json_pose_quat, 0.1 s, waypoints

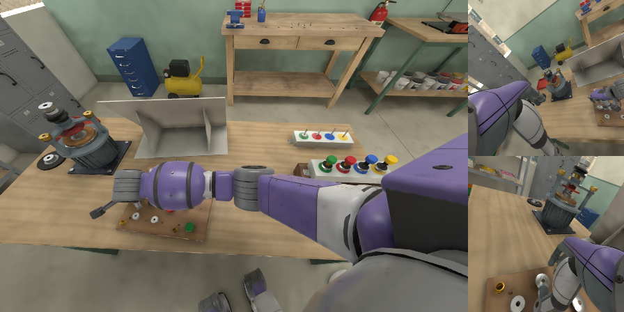R 480 203 42, -5 16 -99, 95 32 0, 26, tips 16 18 107, 16 75 107, 6 44 74, -10 40 66. L 339 383 429, 0 0 -100, -100 0 0, 96, tips 15 12 123, 21 -106 124, 4 -106 125, -12 -107 122. Base. Head -24 53. Camera 146 -30 567, 55 -25 -80, -41 -91 0
{"right": {"position": [0.480, 0.203, 0.042], "rotation": [0.068, -0.581, -0.809, -0.049], "gripper": 0.026, "thumb": [0.016, 0.018, 0.107], "index": [0.016, 0.075, 0.107], "middle": [0.006, 0.044, 0.074], "ring": [-0.010, 0.040, 0.066]}, "left": {"position": [0.339, 0.383, 0.429], "rotation": [0.000, 0.707, -0.707, 0.001], "gripper": 0.096, "thumb": [0.015, 0.012, 0.123], "index": [0.021, -0.106, 0.124], "middle": [0.004, -0.106, 0.125], "ring": [-0.012, -0.107, 0.122]}, "base": [0.000, 0.000, 0.000], "head": [-0.420, 0.926]}

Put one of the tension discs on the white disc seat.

{"right": {"position": [0.480, 0.203, 0.038], "middle": [0.006, 0.043, 0.073]}, "left": {"position": [0.338, 0.382, 0.429], "rotation": [0.000, 0.707, -0.707, 0.000]}, "head": [-0.423, 0.926]}
